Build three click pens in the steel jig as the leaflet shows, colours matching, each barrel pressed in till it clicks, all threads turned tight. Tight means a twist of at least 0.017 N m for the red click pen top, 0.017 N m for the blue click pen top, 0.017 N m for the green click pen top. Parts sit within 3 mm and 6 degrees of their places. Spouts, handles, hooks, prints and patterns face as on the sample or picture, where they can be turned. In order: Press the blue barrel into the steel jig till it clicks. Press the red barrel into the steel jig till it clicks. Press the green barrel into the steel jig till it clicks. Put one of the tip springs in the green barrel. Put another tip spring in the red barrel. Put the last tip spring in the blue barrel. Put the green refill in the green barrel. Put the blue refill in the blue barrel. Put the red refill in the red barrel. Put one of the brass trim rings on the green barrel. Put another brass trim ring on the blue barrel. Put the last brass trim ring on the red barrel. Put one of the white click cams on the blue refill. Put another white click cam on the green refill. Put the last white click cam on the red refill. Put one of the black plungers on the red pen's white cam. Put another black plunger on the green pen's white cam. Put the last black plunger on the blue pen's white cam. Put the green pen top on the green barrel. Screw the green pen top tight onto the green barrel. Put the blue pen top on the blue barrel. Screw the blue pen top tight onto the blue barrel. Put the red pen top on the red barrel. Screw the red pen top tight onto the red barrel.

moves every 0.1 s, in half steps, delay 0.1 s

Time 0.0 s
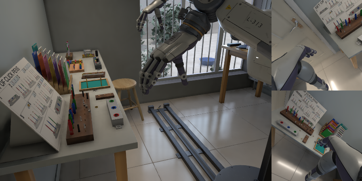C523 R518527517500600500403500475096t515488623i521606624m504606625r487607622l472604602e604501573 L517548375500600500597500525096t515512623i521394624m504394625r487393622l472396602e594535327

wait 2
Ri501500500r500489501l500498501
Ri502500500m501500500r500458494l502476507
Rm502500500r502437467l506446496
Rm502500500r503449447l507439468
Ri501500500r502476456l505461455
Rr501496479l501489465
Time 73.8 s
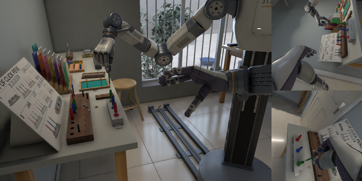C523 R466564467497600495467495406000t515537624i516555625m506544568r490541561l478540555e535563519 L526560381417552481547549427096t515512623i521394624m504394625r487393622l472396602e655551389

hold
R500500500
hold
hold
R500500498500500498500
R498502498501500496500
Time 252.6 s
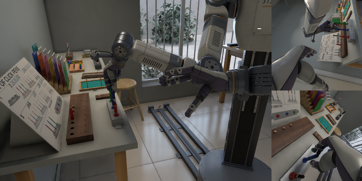C523 R471580449500600500434500575023t515527625i524566625m507566625r490540566l478539560e565565436 L526560380417552481547549427096t515512623i521394624m504394625r487393622l472396602e655551389

R502500500500384502500
R500500500500386500500
R500500502500384500500
R499500504498386500500
R499500504498386500500
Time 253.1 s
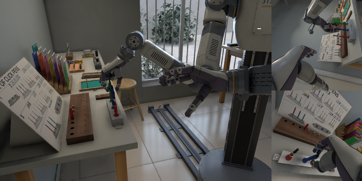C523 R471579449500600501401500484023t515527625i524566625m507566625r490540566l478539560e562575452 L526560380417552481547549427096t515512623i521394624m504394625r487393622l472396602e655551389

R499500504498386498500
R500500502500386498500
R500500502500384498500
R498500502500384498500e416476585
R497500504498386496500e412466616
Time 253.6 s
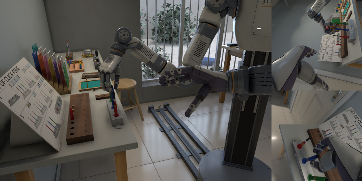C523 R471579450498600501459500409023t515527625i524566625m507566625r490540566l478539560e544574471 L526560381417552481547549427096t515512623i521394624m504394625r487393622l472396602e655551389

R497500504499386496500e409450639
R499500506499392496500e412434630
R501500506499404496500e421422605
R499500504499432496500e442432566
R499498504500466498500
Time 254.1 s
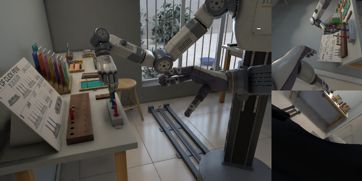C523 R471579450499600500548501412023t515527625i524566625m507566625r490540566l478539560e524559499 L526560381417552481547549427096t515512623i521394624m504394625r487393622l472396602e655551389

hold
R500500502
hold
Rt500506500i500495500m500496501
hold
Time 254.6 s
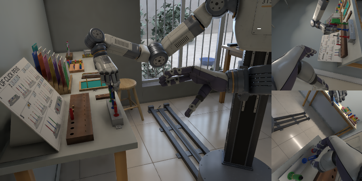C523 R471579450500600500555500416023t515528625i524566625m507566625r490540566l478539560e523558500 L526560381417552481547549427096t515512623i521394624m504394625r487393622l472396602e655551389

Ri500495500m500495500
Rt500505500i500495500m500494500
Rt500505500i500495500m500494500
Rt500503499i500498499m500498499
Rt500507498i499497499m500497498r500501498l501501498
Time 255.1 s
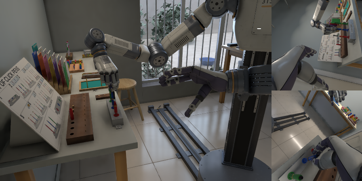C523 R471579450500600500555500416007t516535625i524557626m507558626r490540566l478539560e523558500 L526560381417552481547549427096t515512623i521394624m504394625r487393622l472396602e655551389

Rt500511496i499496498m499495497r500500497
R500500500500504500500l501500497
R500500500500522500500t500506498i500497499m500496499r500500497l501500497e509504523
R500500500500546500500r500500497e522514544
R500500500500578500500r500500497l500500498
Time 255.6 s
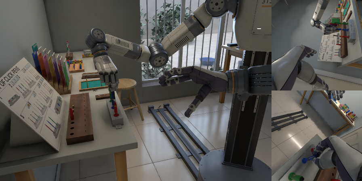C523 R471579450500600501546501411004t515538624i524556625m506558625r490540562l479539556e524558501 L526560380417552481547549427096t515512623i521394624m504394625r487393622l472396602e655551389

R502500500500600500500r500500497l500500498
R502500498500612500500
R502500498500616500500t501508498i499497499m499496498r500501497l500501498
R502500498500616500500t501509497m499495498l500501498e568554479
R500500498500614500500i499496499
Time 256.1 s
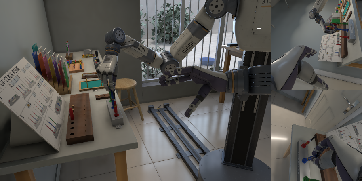C523 R471579450500600501452501412004t516538624i523556625m506558625r490541558l478540552e541573505 L526560381417552481547549427096t515512623i521394624m504394625r487393622l472396602e655551389

R500500498500616500500t501509497m500495498r500501499l500501499
R499500496500614500500r500501499l500501499e540530436
R499500496502616500500t500509497i499495498
R499500496502616500500
R500500498502616500500r500501499
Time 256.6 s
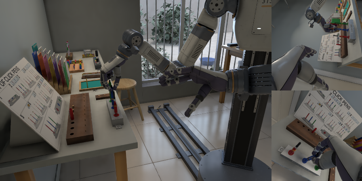C523 R471579450500600499400500494003t515538624i523555625m506558625r490542557l478541551e550580489 L526560381417552481547549427096t515512623i521394624m504394625r487393622l472396602e655551389

R500500498502614500500
R498500498502616500500e500480373
R498500498502616498500e508464344
R499500496502616498500e500448347
R499500496502614498500e487430367
